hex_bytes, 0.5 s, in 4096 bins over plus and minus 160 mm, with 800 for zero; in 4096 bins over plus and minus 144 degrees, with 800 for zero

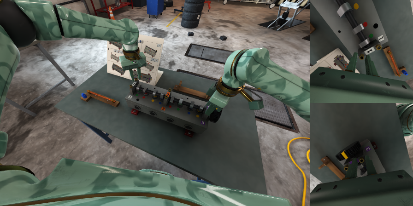R 230 364 233, 0 100 0, -66 0 -75, 24. L -100 363 436, 0 100 0, -93 0 -37, 24. Base. Camera 532, 0 80 59, 100 0 0

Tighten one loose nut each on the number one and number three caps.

7FC7FD8027FE8006E7FA38068018028018036E7F64800800800
